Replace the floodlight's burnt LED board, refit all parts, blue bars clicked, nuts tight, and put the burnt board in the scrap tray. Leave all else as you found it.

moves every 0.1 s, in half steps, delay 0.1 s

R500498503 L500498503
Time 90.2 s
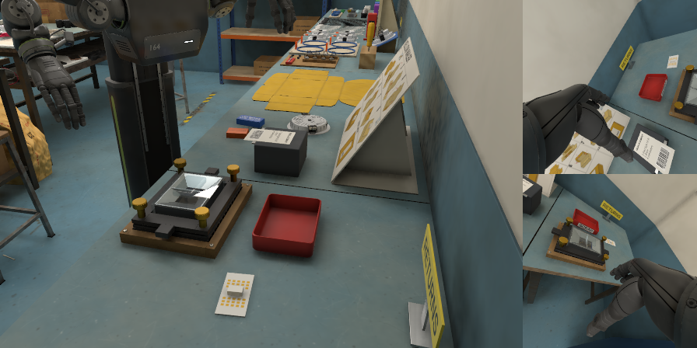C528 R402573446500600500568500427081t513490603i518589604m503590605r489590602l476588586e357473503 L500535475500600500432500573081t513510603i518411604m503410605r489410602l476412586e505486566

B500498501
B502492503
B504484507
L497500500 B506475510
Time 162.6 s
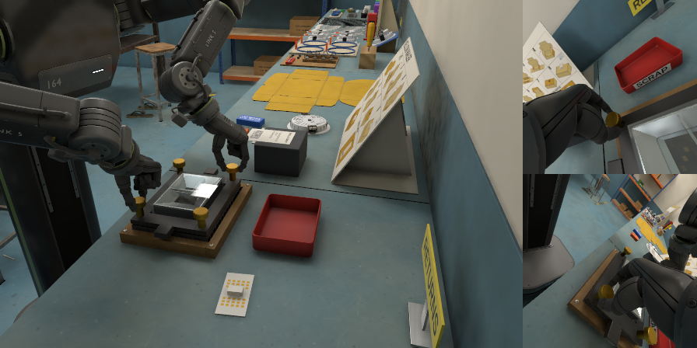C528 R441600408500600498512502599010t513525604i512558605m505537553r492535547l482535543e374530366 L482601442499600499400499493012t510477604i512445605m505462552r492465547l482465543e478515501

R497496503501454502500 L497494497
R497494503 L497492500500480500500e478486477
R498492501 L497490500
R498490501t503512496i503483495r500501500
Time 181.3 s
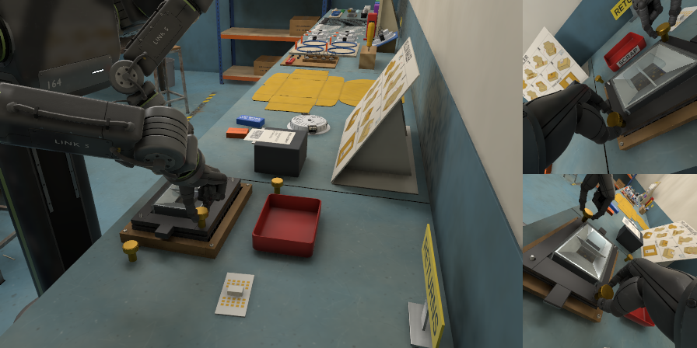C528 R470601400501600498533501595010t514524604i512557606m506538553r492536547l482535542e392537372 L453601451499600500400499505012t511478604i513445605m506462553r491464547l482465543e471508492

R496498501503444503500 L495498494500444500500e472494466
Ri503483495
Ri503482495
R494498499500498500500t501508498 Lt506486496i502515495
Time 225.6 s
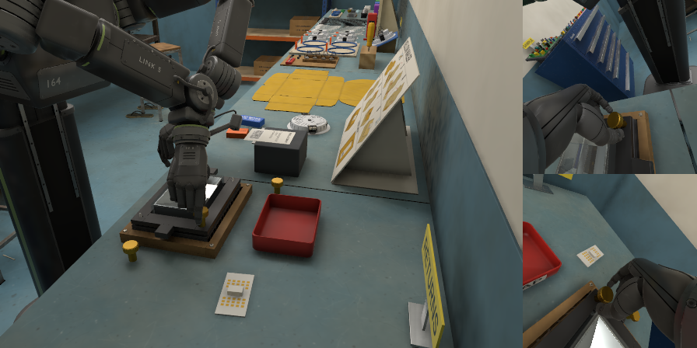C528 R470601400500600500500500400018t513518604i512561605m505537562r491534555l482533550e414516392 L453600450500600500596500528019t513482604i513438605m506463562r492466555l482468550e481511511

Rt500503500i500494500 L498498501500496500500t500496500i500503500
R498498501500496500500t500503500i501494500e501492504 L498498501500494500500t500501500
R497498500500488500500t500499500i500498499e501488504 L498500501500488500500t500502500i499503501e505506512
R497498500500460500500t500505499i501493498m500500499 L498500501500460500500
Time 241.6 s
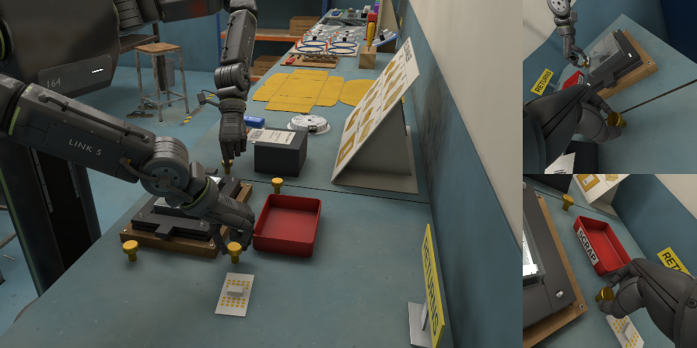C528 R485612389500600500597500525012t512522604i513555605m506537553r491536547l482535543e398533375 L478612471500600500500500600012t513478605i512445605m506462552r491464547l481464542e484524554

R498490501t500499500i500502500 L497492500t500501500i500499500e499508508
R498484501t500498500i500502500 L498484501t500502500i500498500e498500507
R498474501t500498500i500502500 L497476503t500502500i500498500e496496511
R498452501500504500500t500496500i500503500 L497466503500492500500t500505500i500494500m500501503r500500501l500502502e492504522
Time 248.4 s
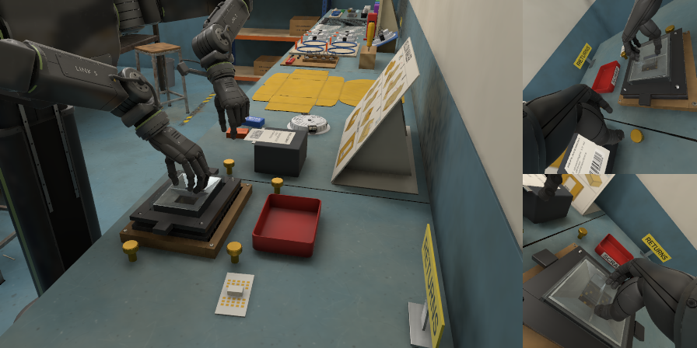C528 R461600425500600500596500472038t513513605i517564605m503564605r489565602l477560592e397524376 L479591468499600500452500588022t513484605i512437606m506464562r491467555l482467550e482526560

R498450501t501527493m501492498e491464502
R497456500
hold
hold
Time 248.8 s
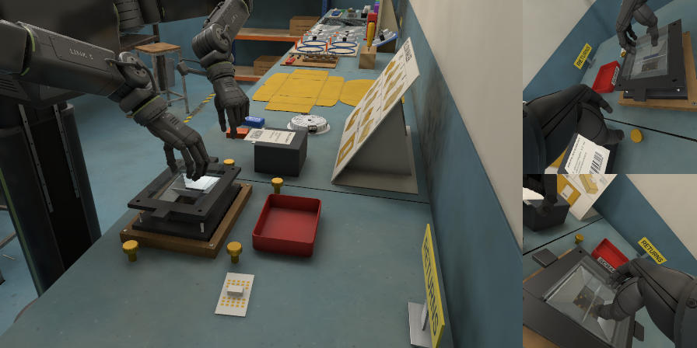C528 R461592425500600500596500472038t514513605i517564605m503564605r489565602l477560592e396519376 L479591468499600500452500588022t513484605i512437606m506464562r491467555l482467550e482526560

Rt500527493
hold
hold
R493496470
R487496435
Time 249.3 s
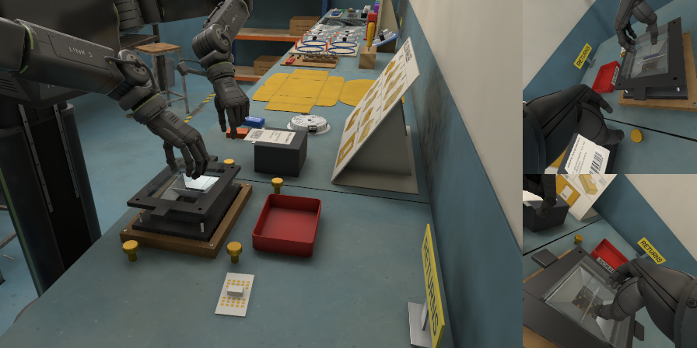C528 R461592425500600500596500472038t513513605i517564605m504564605r489565602l477560592e396519376 L479591468499600500452500588022t513484605i512437606m506464562r491467555l482467550e482526560

R482496398500498500500e417500460 L497498500
R477498376500494500500e401500460
R477498366500492500500t499527493r501496500
R475498364500492500500e394522466
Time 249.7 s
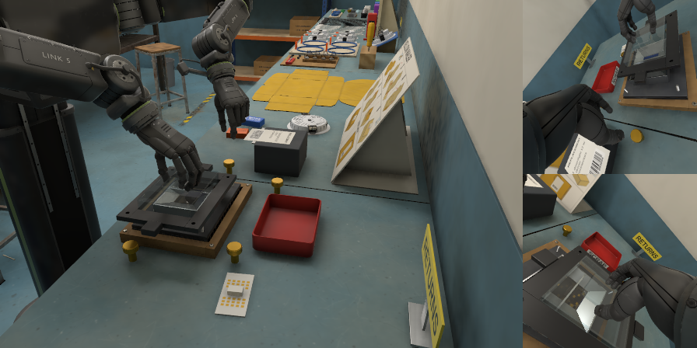C528 R459592411500600500596500473038t513513605i517564605m504564605r489565602l477560592e384519371 L479591468499600500452500588022t513484605i512437606m506464562r491467555l482467550e482526560

R475496364499492498500e403528474
R475498364499492498500e407536479
R475498364499490498500
R475498364499490498500
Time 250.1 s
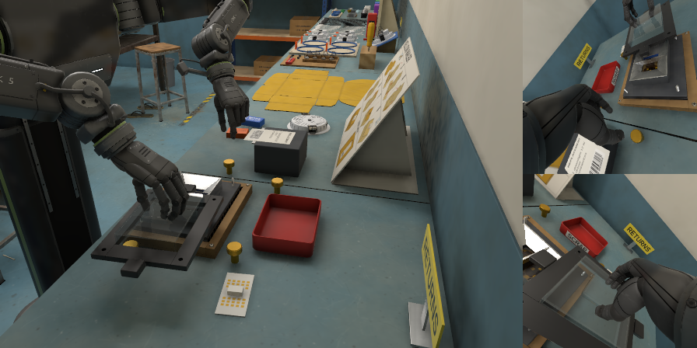C528 R455592388500600500598500478038t512513604i517564605m504565605r490565603l477560592e367523366 L479591468499600500452500588022t513484605i512437606m506464562r491467555l482467550e482526560

R477504366497492500500
R479516375497492500500e466526497
R483544408497492500500
R489570444
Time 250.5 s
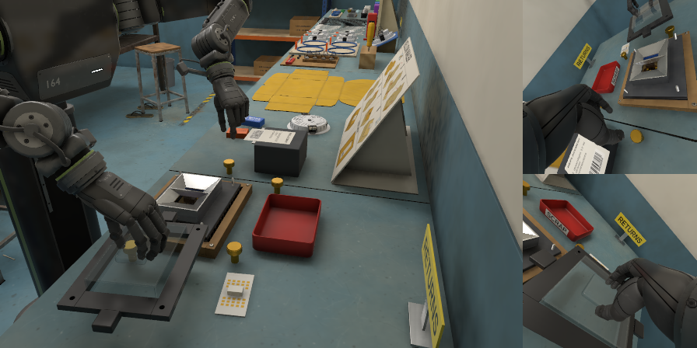C528 R451594363500600500599500484038t512513604i517564605m504565605r490565603l477560592e356528364 L479591468500600500452500588022t513484605i512437606m506464562r491467555l482467550e482526560

R495574478
R498562494498498501500
R498542501
R498528504
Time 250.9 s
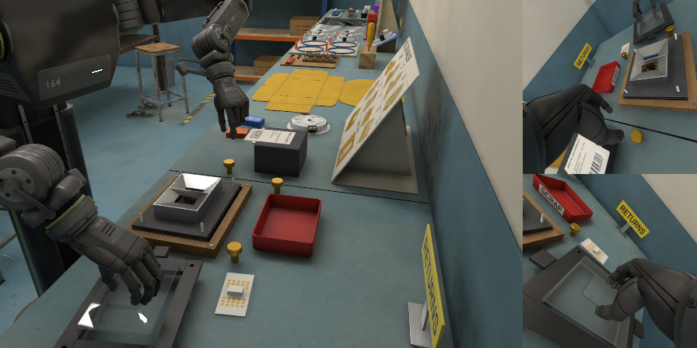C528 R450605358500600500599500486038t512513604i517564605m504565605r490565603l477560592e358532364 L479591468500600500452500588022t513484605i512437606m506464562r491467555l482467550e482526560

R498516504
hold
Rt502527493m500491498
hold
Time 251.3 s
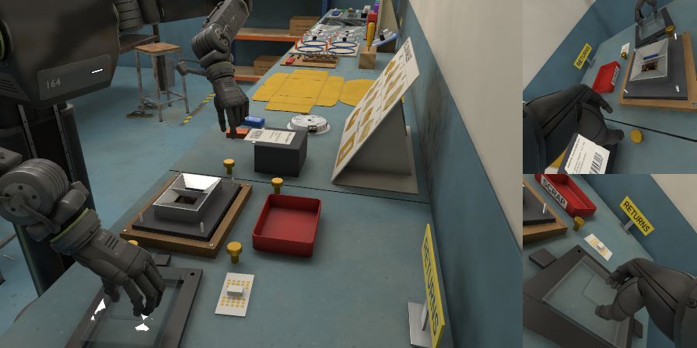C528 R450609358500600500599500486038t512513604i517564605m504565605r490565603l477560592e360533364 L479591468500600500452500588022t513484605i512437606m506464562r491467555l482467550e482526560

hold
Rt501514498i500492499m500496499r500498500
Rt499500500i500499500m501500500r500499500
R498496501t500499500i500501500m500501500r500501500l500501500
R498492501t500499500i500502500m500502500r500502500l500502500
R498484501t500499500i500502500m500502500r500503500l500503500
R498474501t500498500i500503500m500503500r500503500l500504500
R500460503t500492500i500508500m500508500r500508500l500512500
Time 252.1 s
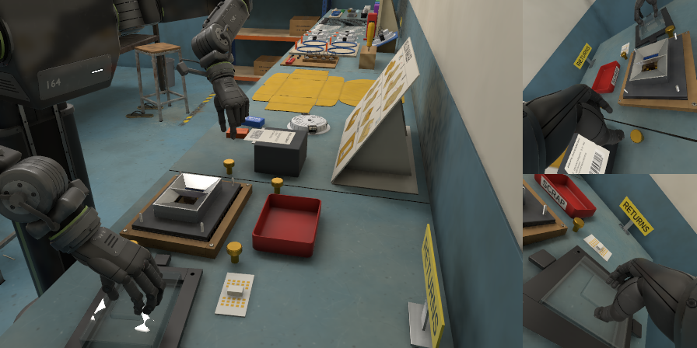C528 R450608358499600500599501486044t512510605i518567606m504567605r490568603l477562592e359533364 L479591468500600500452500588022t513484605i512437606m506464562r491467555l482467550e482526560

R500452503i500508500l500512500
R498462504t501495500
R497478503
R498492501502500499500t501500500r500500499l500502499
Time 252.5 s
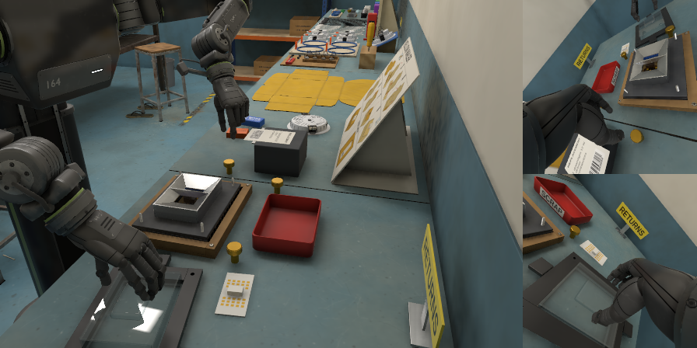C528 R450601358499600499599500486059t512503605i518575606m503575605r489575603l477575592e357531364 L479591468500600500452500588022t513484605i512437606m506464562r491467555l482467550e482526560

hold
Rt500501500
hold
Rm500499500
Rt500497500i499504500m500489497r500495500l500502500
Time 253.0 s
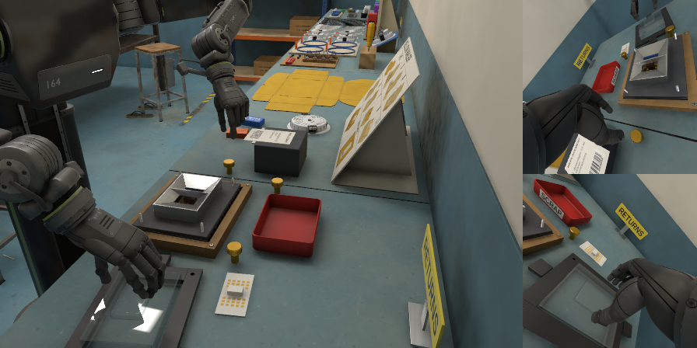C528 R450601358500600500599500486058t513504605i518575606m503575605r489575602l477574592e357531364 L479591468500600500452500588022t513484605i512437606m506464562r491467555l482467550e482526560

Rt500492500i497509500m500471483r500475491l502487501
Rt500488499i496512499m501466468r502461472l505464490
Rt500489498i496510498m502476466r502467458l505459469
Rr502485464l503476459
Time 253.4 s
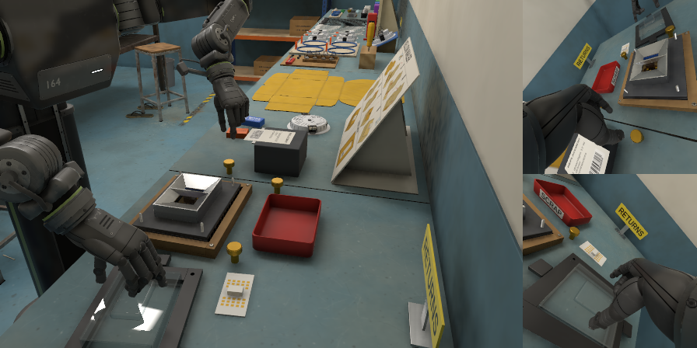C528 R450601358500600500599500486057t513494604i514586605m504542581r490541584l480547589e357531364 L479591468500600500452500588022t513484605i512437606m506464562r491467555l482467550e482526560

hold
Rm500499494l500501489
hold
Rl500500498
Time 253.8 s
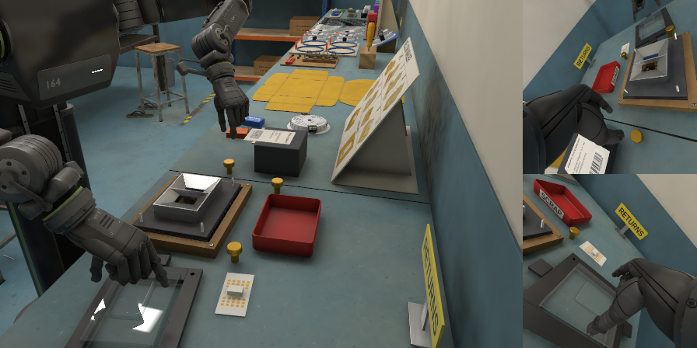C528 R450601358500600500599500486061t513490603i513589604m505537564r492534556l482532552e357531364 L479591468500600500452500588022t513484605i512437606m506464562r491467555l482467550e482526560

R499490508500490500500t500504502i500499501
R502474522500474500500t500503501i500496501
R505468540500458500500t500503501
R507474559500448500500e511490501
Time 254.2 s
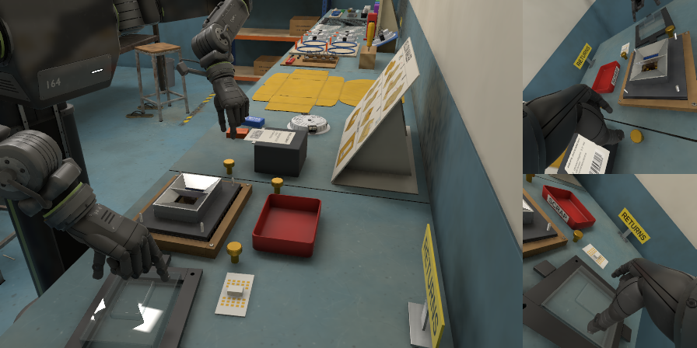C528 R451599360500600500600500494056t513492604i513586604m505536563r492534556l482532551e357531364 L479591468500600500452500588022t513484605i512437606m506464562r491467555l482467550e482526560

R509486573500444500500
R511494579500444500500
R510498580500444500500
R510498580500446500500
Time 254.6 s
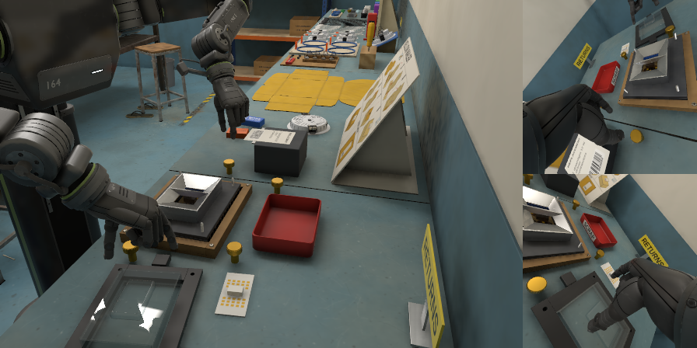C528 R453597373500600500596500529055t513493604i513585605m505536563r492534556l482532551e360530364 L479591468499600500452500588022t513484605i512437606m506464562r491467555l482467550e482526560

R510500580500446500500
R510498580500446500500
R511500582502444499500
R510498580502444499500
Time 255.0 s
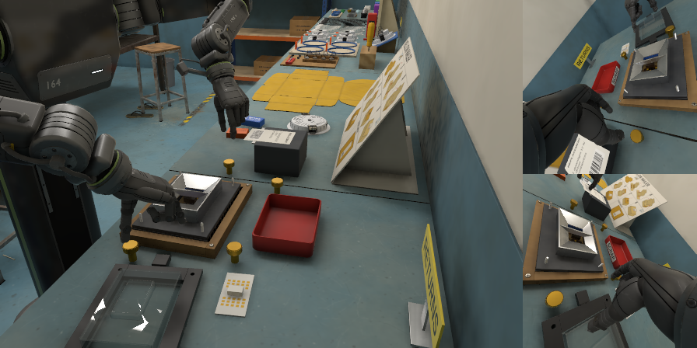C528 R454597385500600499584501554055t513493604i513585605m505536563r492534556l482532551e364532364 L479591468500600500452500588022t513484605i512437606m506464562r491467555l482467550e482526560

R510498580502444499500e553508508
R510498580500446500500e559506511
R510498580500446500500e560506513
R510500580500446500500e562510516
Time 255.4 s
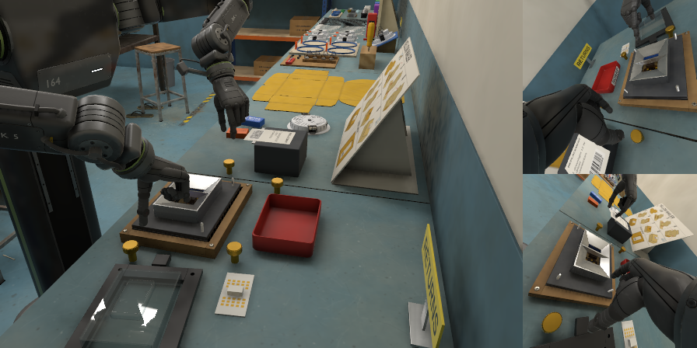C528 R456596398500600500562500578055t513493604i513585605m505536563r492534556l482532551e372533365 L479591468500600500452500588022t513484605i512437606m506464562r491467555l482467550e482526560

R510500580500446500500e565510519
R510502580500448500500e568508522
R509514573500460500500
R506532557500476500500
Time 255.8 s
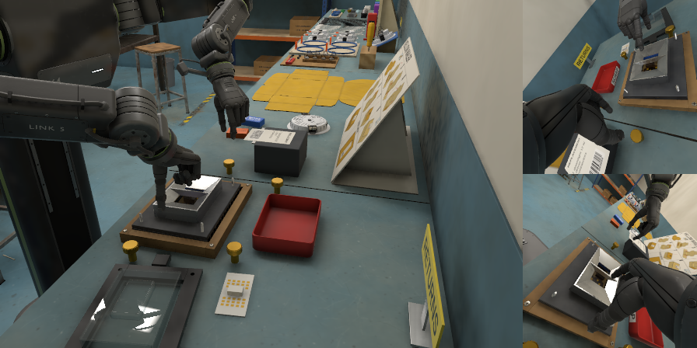C528 R458597411500600499535501594055t513493604i513585605m505536563r492534556l482532551e383535368 L479591468500600500452500588022t513484605i512437606m506464562r491467555l482467550e482526560

R503542534
R500542516
R498532504
R498520501
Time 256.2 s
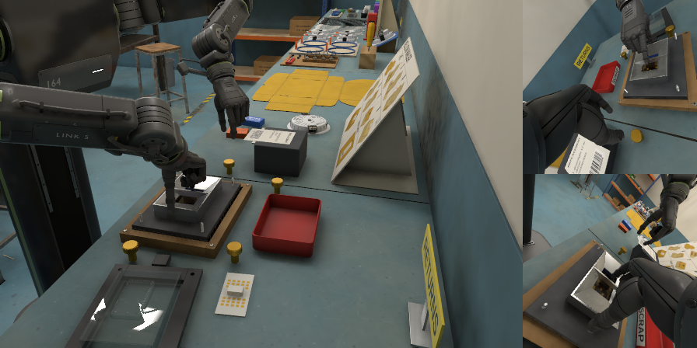C528 R459603417500600499528501596055t513493604i513585605m505536563r492534556l482532551e388538371 L479591468500600500452500588022t513484605i512437606m506464562r491467555l482467550e482526560

R498510501
hold
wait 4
R497500503t500506500i500493500
hold
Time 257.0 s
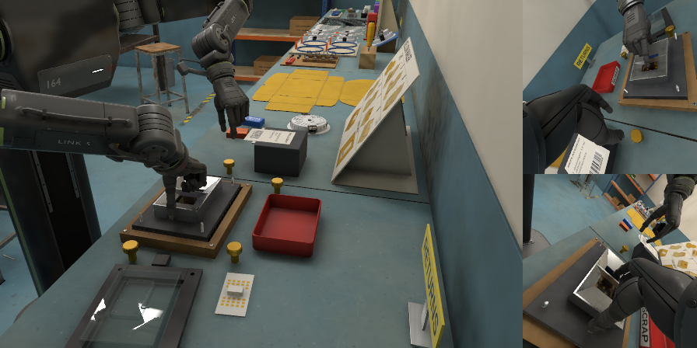C528 R459606417500600499529501596055t513493604i513585605m505536563r492534556l482532551e389539371 L479591468499600500452500588022t513484605i512437606m506464562r491467555l482467550e482526560

Rt500505500i500494500
R498500501t500505500i500493500
Rt500506500i500493500
Rt500503500i500498500
Rt500507501i500493501m500500499l500500499
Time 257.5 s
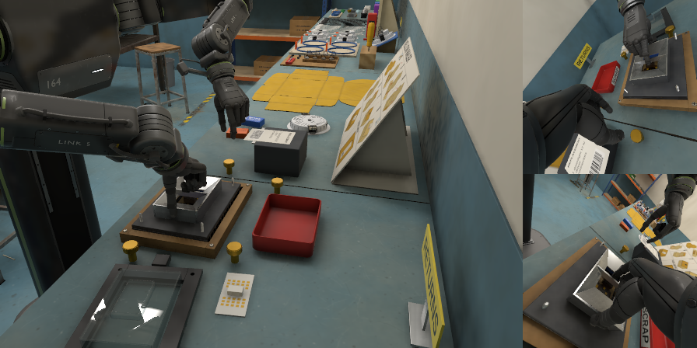C528 R459606418500600499529501596043t513500604i513576605m505536563r492534556l482532551e389540371 L479591468499600500452500588022t513484605i512437606m506464562r491467555l482467550e482526560

Rt500513501i501487501m500500497r500500498l501500498
Rt500517500i501482500
Rm500500497r500500497l501501498
Rm500500497l501500498
Rr500500498l501500498
Rt501516500m500500497r500500498l500500498
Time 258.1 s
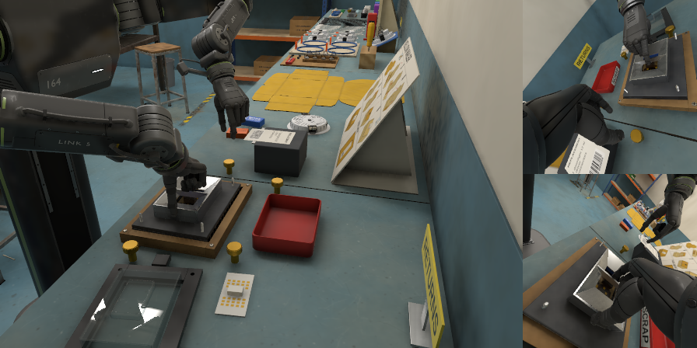C528 R459606418500600499529501596042t512502604i512575605m505537558r492534552l483533547e389540371 L479591468499600500452500588022t513484605i512437606m506464562r491467555l482467550e482526560

R498498501
R498492501m501500497r500500498l500500498
R498482501
R498466501m500500498r500500498l500501498
R498456501
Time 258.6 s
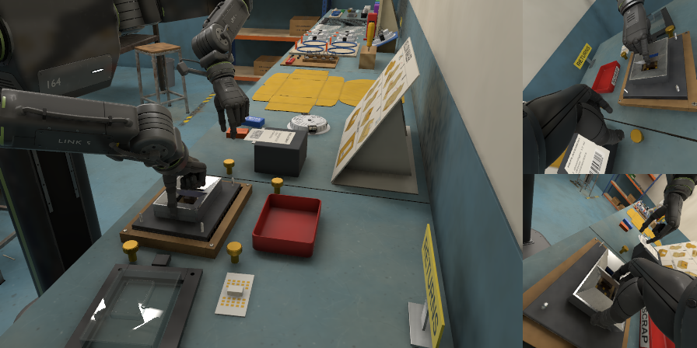C528 R459604418500600499528501596042t513501604i512575605m506537554r492533550l482533545e388538371 L479591468499600500452500588022t513484605i512437606m506464562r491467555l482467550e482526560

R498460501e499480498
R497470500m500501499r500501499l500501499e503484500
Re500488500
R497492500
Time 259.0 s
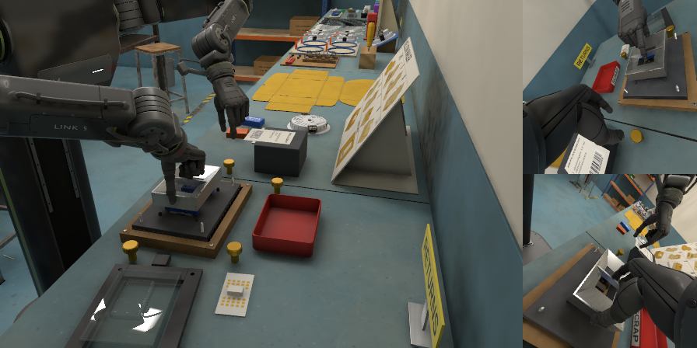C528 R459599418500600499529501596042t513501604i512575605m505537553r492534549l482534544e388536370 L479591468499600500452500588022t513484605i512437606m506464562r491467555l482467550e482526560

hold
Rr500501499
hold
hold
R523498484
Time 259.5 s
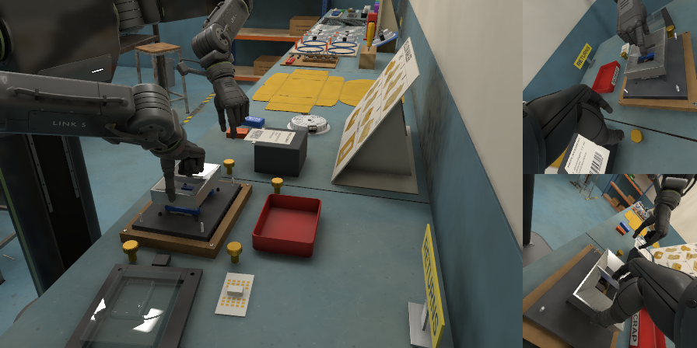C528 R459598418500600499529501596042t513501604i512575605m505538553r492535547l482535543e388535370 L479591468499600500452500588022t513484605i512437606m506464562r491467555l482467550e482526560

R547498466500496500500
R565500453500484500500
R567500449500468500500
R566500451500458500500
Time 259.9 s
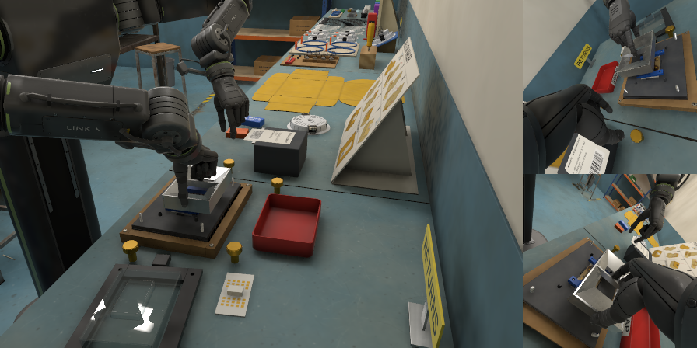C528 R468598411500600500521501598042t513501604i512575605m505538553r492535547l482535543e395538374 L479591468500600500452500588022t513484605i512437606m506464562r491467555l482467550e482526560

R561500454500456500500e589516563
R552500462500460500500e589500569
R541504474501466502500e588468578
R530500480500472500500e586440584 Le500500497
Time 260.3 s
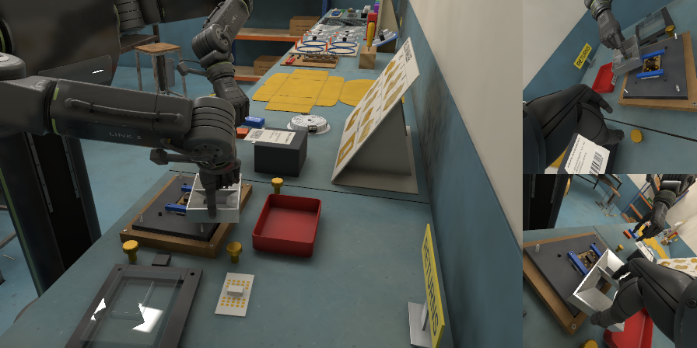C528 R477598404499600501500499600042t513501604i512575605m505538553r492535547l482535543e406540382 L479591468500600500452500588022t513484605i512437606m506464562r491467555l482467550e482526560

R524494482497482497500e567438577
R516488484e539460550
Re518486524
R497498497499500498500
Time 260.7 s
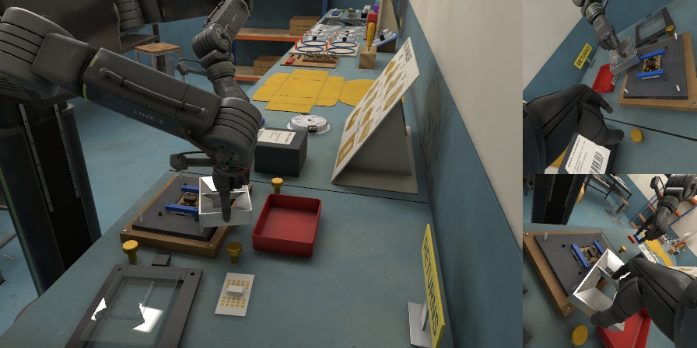C528 R481598402500600500489500599042t513501604i512575605m505538553r492535547l482535543e418530394 L479591468500600500452500588022t513484605i512437606m506464562r491467555l482467550e482526560

hold
hold
R504498492500516500500
R513498484500532500500e491516486
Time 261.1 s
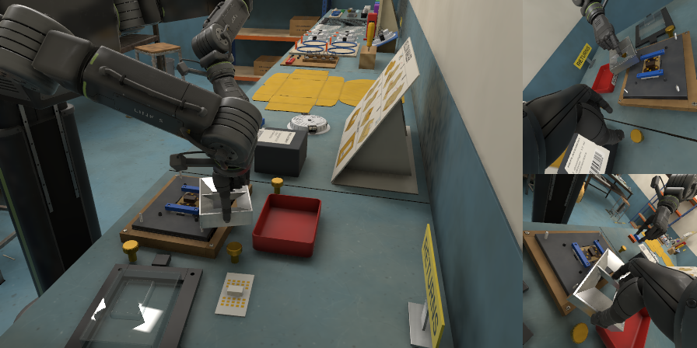C528 R481598402500600500490500599042t513501604i512575605m505538553r492535547l482535543e418530394 L479591468499600500452500588022t513484605i512437606m506464562r491467555l482467550e482526560

R519498476500544500500e485524479
R521498475500548500500e481522477
R521498475500550500500e480522475
R522498476499550498500e479520478 Le500504497
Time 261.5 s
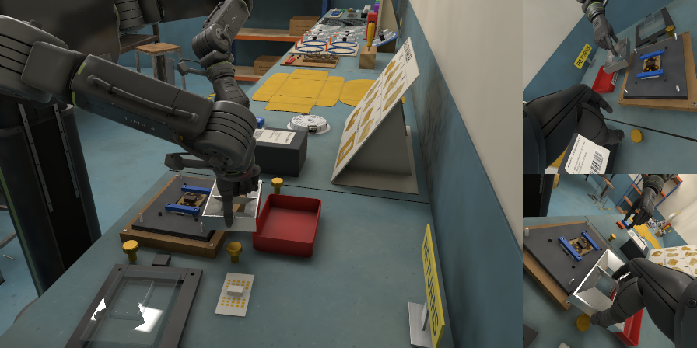C528 R485598398500600500514500599042t513501604i512575605m505538553r492535547l482535543e416533391 L479591468499600500452500588022t513484605i512437606m506464562r491467555l482467550e482526560

R522498476500548497500e481522480 Le500504497
R522498474500548497500e482520481
R522498474502548499500e483520486
R522498474500550500500e483522486
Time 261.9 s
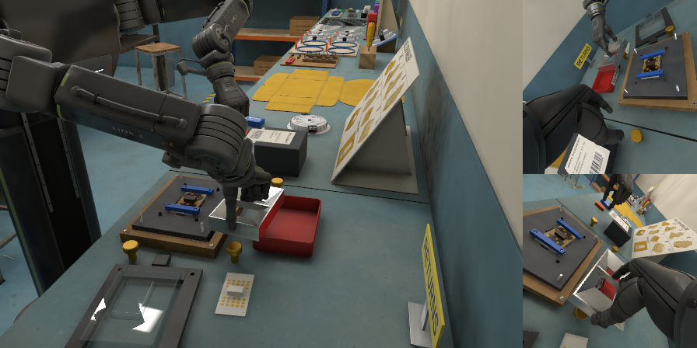C528 R489598394500600500541500591042t513501604i512575605m505538553r492535547l482535543e412535387 L479591468499600500452500588022t513484605i512437606m506464562r491467555l482467550e482526561

R522498476500550500500e487514487
R522498476499550498500e487508487
R522496476499548498500e491498492
R524496475499548498500e495494497
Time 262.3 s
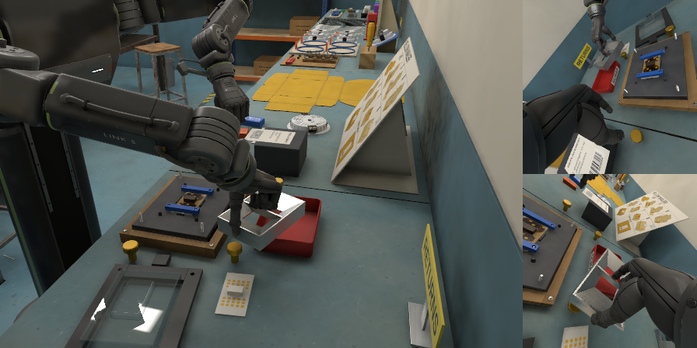C528 R493598389499600500566501575042t513501604i512575605m505538553r492535547l482535543e409538384 L479591468499600500452500588022t513484605i512437606m506464562r491467555l482467550e482526560

R522498476500548500500e497492500
R522498476502548499500e500492500
R522498476500548497500e503490500
R522498476499548498500e505488503
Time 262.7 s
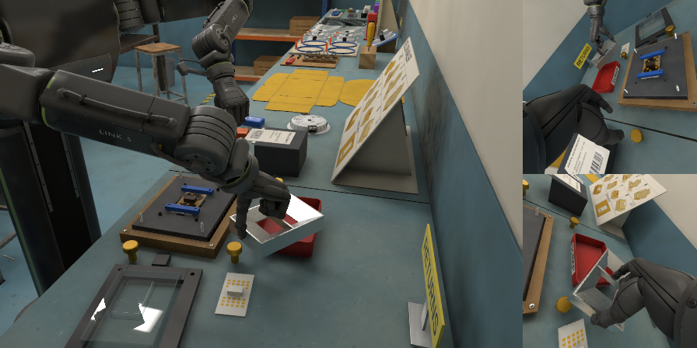C528 R498598385499600500586500551042t513501604i512575605m505538553r492535547l482535543e408536383 L479591468499600500452500588022t513484605i512437606m506464562r491467555l482467550e482526560

R524498475499548498500e509486508
R522498476500548500500e514486514
R524498475500548500500e515484518
R522498474500550500500e515488518
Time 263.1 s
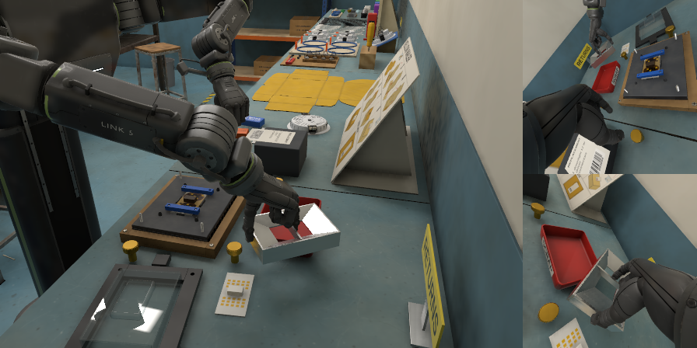C528 R502598380499600500597501526042t513501604i512575605m505538553r492535547l482535543e410533384 L479591468499600500452500588022t513484605i512437606m506464562r491467555l482467550e482526560

R524498475499550498500e515494518
R522500476499550498500e521502519
R520504478499548498500e524506522
R519514479500546500500e526518525
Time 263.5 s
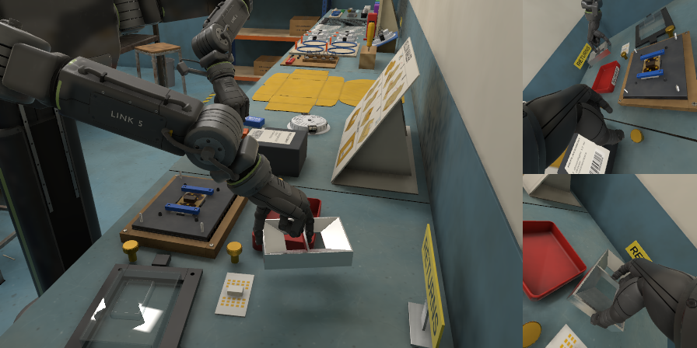C528 R506598376500600500600500500042t513501604i512575605m505538553r492535547l482535543e412532386 L479591468499600500452500588022t513484605i512437606m506464562r491467555l482467550e482526560

R519538479500534500500
R519564482
R510574487499508498500
R502568493
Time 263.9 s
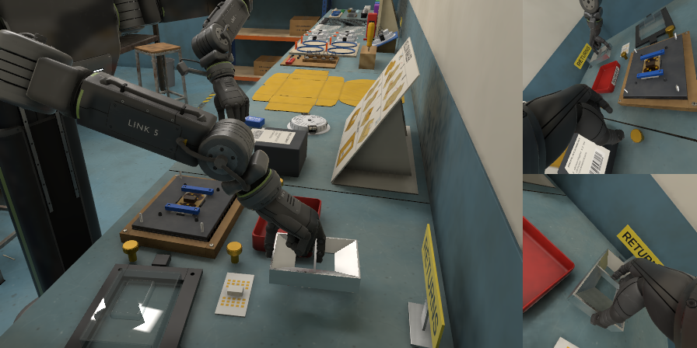C528 R509605373499600500598501482042t513501604i512575605m505538553r492535547l482535543e416537391 L479591468500600500452500588022t513484605i512437606m506464562r491467555l482467550e482526561

R496548498t499517500r499501500
R496532501
R496516501
hold
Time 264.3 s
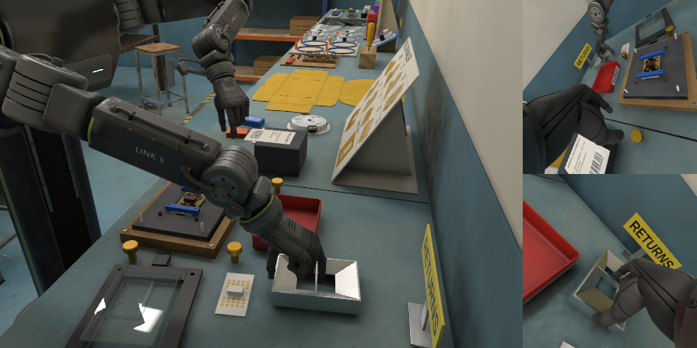C528 R510613372500600500598500482042t511502604i512575605m505538553r491536547l482535543e418546395 L479591468500600500452500588022t513484605i512437606m506464562r491467555l482467550e482526561

Rt502517500
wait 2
Rt501509500i501492500 Lt500504500i500496500
R497498503t499500500i499500500 Lt500510500i500490500
R497496503t500499500i500501500 Lt500515500i500485500
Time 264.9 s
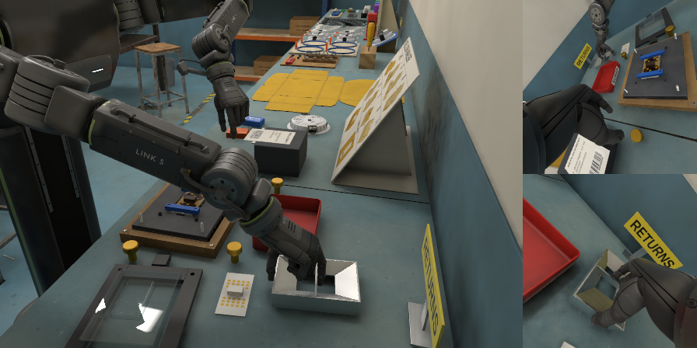C528 R510614372500600499598500482043t512501604i513575605m505538553r491536547l482535543e419547396 L479591468499600500452500588023t513485605i512436606m506464562r491467555l482467550e482526560

R497492503t500499500i500502500 L497500497502502499500t500517500i500483500
R494484502t500498500i500502500 L487504485502514499500t500515499i500486499
R494472502t500498500i500503500 L476508471500526500500
R494446502t500493500i500508500m500499503r500500501l500500502 L467512457500536500500
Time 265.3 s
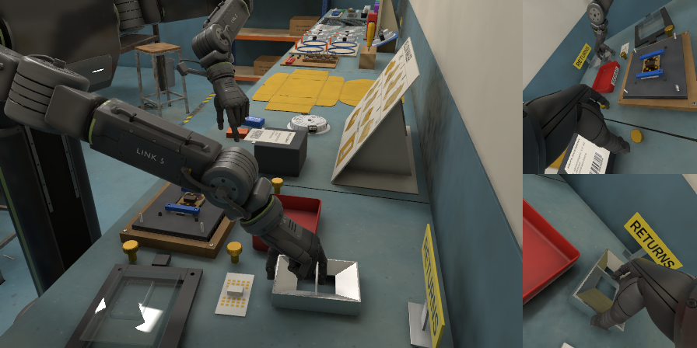C528 R510613372500600500598500482047t512498604i512578605m505538553r491536547l482535543e418545395 L478591467500600501455499589054t512505605i512415605m506464562r491467555l482467550e483526558

R490424506t501494500m500499506r501497503l500499503 L464514454500540500500e516492450
R466420528m500499507r500498505l500498505 L463514453499540498500e515490446
R434436552501502502500i500501500m500500505r500499503e439402436 L466512456499538498500
R405462577501504502500m500500504r500500502l500500502e421416430 L474508469499526498500
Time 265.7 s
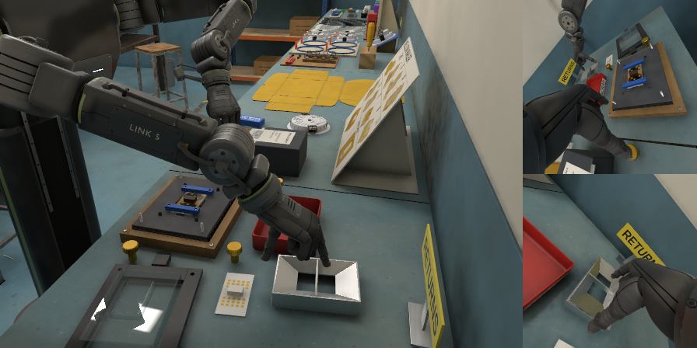C528 R508602374500600499598500481056t512492604i512585605m505536559r492534551l482533547e413531387 L473594459500600500476500597056t512508604i512414605m506464562r491467555l482467550e485525550

R390482589503506500500r500500502l501500501e417446434 L486504483500514500500
R388492596503506500500l501500501e419478440 L493500495
R388496596503506500500r500500502e428492451
R392496595500506500500r500500502l500500501
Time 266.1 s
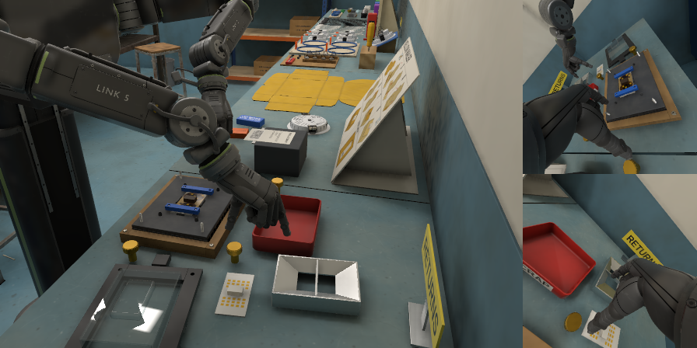C528 R493599386500600500598500479056t512492604i512586605m505536562r492534553l482533549e402524379 L471595456500600500485500599057t512508604i512414605m506464562r491467555l482467550e485525547

R391496594500506500500l500500501
R391498594501506502500
R392500592501506502500e469500484
R399502585501506502500
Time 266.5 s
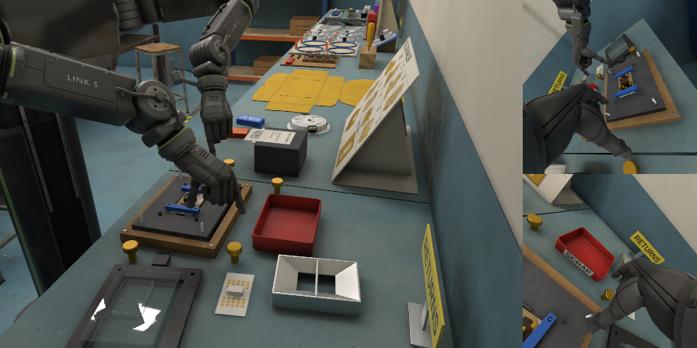C528 R475598402501600499597499475057t512492604i512586605m505536562r492534555l482533550e392524373 L471595456500600500485500599057t512508604i512414605m506464562r491467555l482467550e485524547

R412504573
R440506550501504502500
R466508528
R486508512
